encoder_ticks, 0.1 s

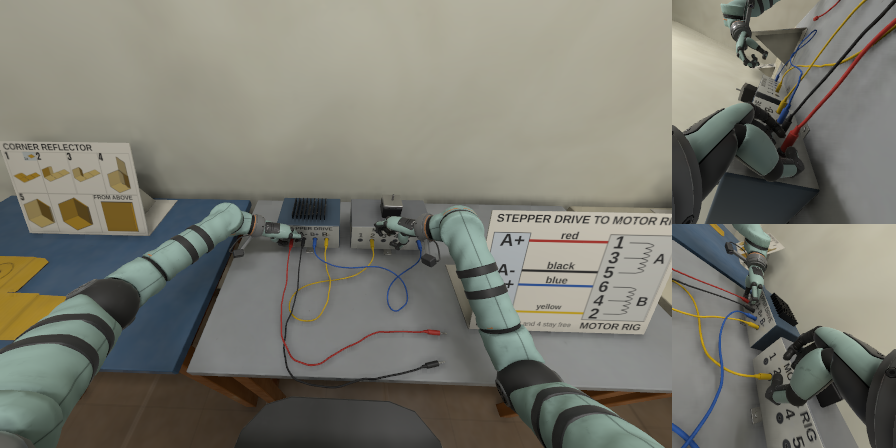R joints 28 17 -7 100 75 -86 -4, 523 -114 117, 19 23 -96, 59 75 29, 14, tips 14 21 91, 14 58 92, 5 37 62. L joints 47 41 -45 63 130 -59 -78, 571 158 42, 32 -28 -91, -1 96 -30, 11, tips 17 -22 90, 15 -55 92, 6 -36 58. Torso joints 317. Base. Camera 106 4 598, 70 3 -71, 4 -100 0
2371,2247,1970,3180,2899,1071,2007,14,14,21,91,14,58,92,5,37,62,2585,2510,1535,2770,3526,1372,1157,11,17,-22,90,15,-55,92,6,-36,58,317,0,0,2048

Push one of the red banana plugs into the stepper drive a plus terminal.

2372,2247,1970,3180,2899,1071,2007,14,14,21,91,14,58,92,5,36,62,2590,2508,1532,2762,3535,1359,1164,10,15,-24,91,14,-56,92,6,-37,61,317,0,0,2048
